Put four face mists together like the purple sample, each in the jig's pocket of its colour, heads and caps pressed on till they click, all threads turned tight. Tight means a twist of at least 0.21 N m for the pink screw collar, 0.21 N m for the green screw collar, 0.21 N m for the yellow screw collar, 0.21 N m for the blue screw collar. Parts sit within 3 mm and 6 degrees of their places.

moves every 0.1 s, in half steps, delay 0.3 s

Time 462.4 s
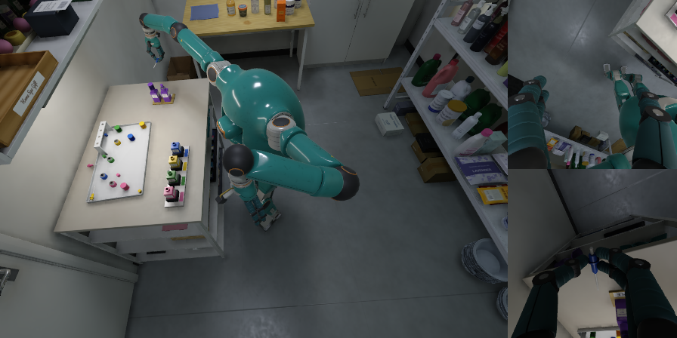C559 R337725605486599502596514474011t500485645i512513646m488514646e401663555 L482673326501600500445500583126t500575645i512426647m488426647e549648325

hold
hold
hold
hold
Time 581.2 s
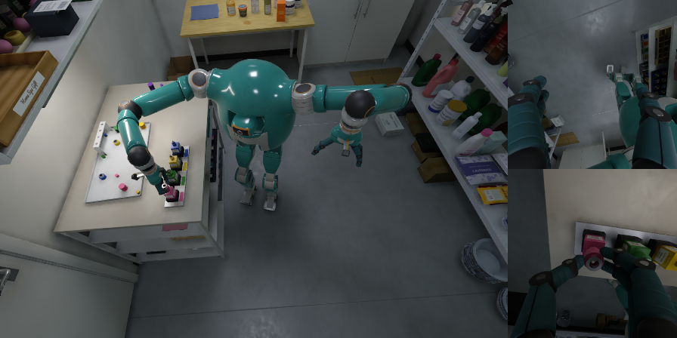C559 R390726367500600500475500597020t500482645i512519646m488518646e358679433 L562673363500600501404500528126t500575645i512426647m488426647e613648406

R503504500
R503504500
R501504498
R500506500
R500510500
R500510500
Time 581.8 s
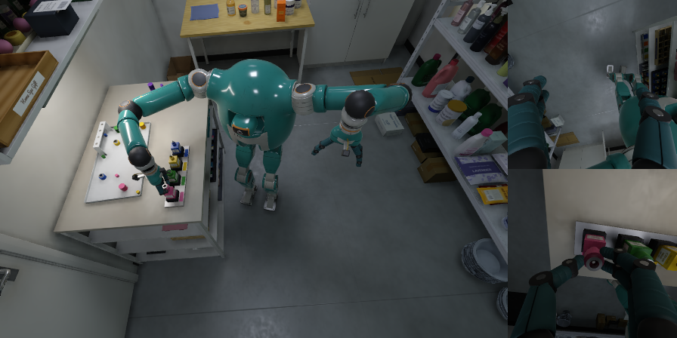C559 R390727367500600500475500597020t500482645i512519646m488518646e358679433 L562673363500600501404500528126t500575645i512426647m488426647e613648406

R500510500
R500508500
R500500500
hold
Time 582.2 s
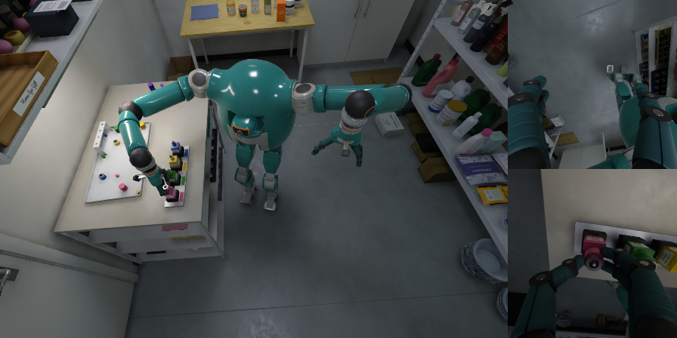C559 R391728367500600500475500597020t500481645i512518646m488518646e358680433 L562673363500600501404500528126t500575645i512426647m488426647e613648406

hold
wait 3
R498500499500504500500t500524488i500480492m500479491
R498502499500518500500t500530484i500475489m500475488
R500502500500534500500t500531484m500474488
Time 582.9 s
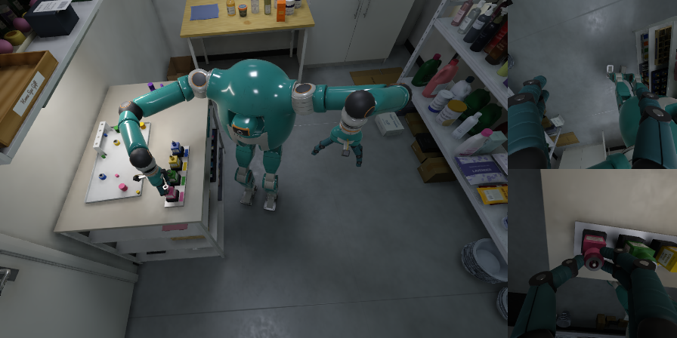C559 R391728367500600500475500597020t500481645i512518646m488518646e359680433 L562673363500600501404500528126t500575645i512426647m488426647e613648406

R500502500500552500500i500475489
R500502500500568500500t500531483
R498502499500580500500
R498502499500586500500
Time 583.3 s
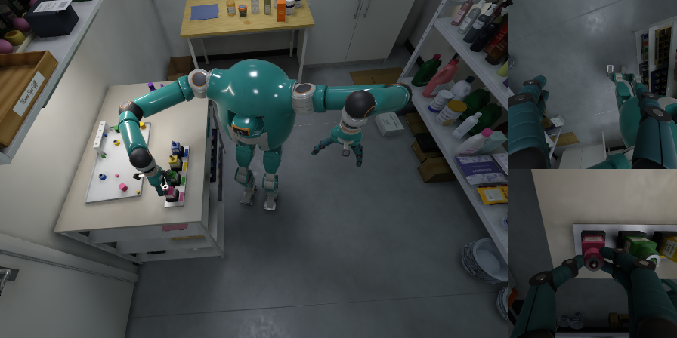C559 R390728367500600501505499600019t500482645i512518646m488518646e359680433 L562673363500600501404500528126t500575645i512426647m488426647e613648406

R499502502500586500500
R499502502500586500500
R500502500500588500500
R500502500500588500500
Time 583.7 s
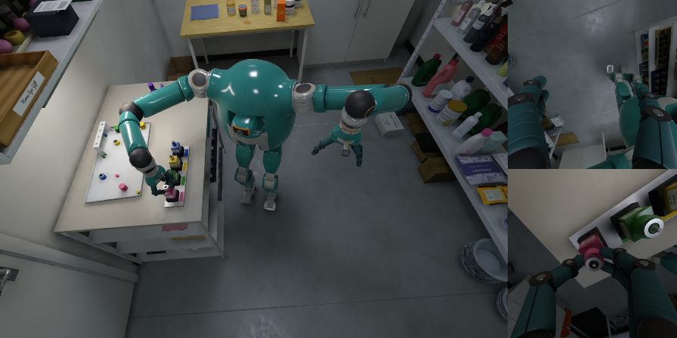C559 R390729367500600500557500582019t500482645i512518646m488518646e358681433 L562673363500600501404500528126t500575645i512426647m488426647e613648406

R500502500500588500500
R500502500501588498500
R500502500501588498500
R500502500502588501500
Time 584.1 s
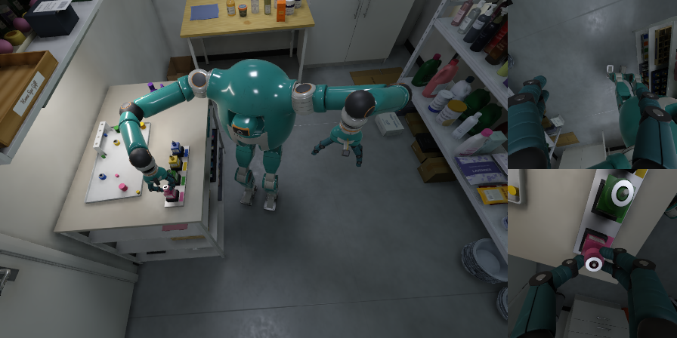C559 R390729367500600500595500530019t500482645i512518646m488518646e358682433 L562673363500600501404500528126t500575645i512426647m488426647e613648406

R500502500502586501500
R500502500502586501500
R500502500500588500500
R500502500500588500500
